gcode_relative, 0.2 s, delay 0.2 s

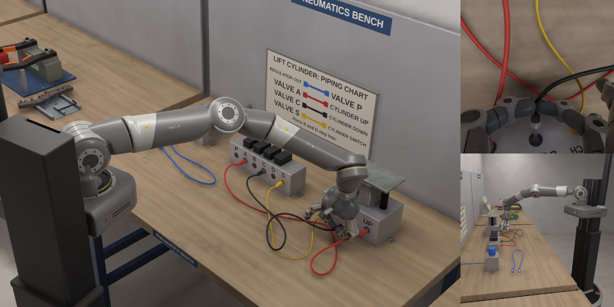R 608 -485 41, 15 16 -98, 29 94 20, 0, tips 0 -14 158, 30 94 176, 0 8 160, -30 94 176. Base. Camera -958 -1121 1401, 70 46 -54, 55 -84 0

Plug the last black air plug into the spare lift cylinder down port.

G91 G1 X2.8 Y-2.0 Z3.8 A-0.4 B-1.9 C1.7 S0.5
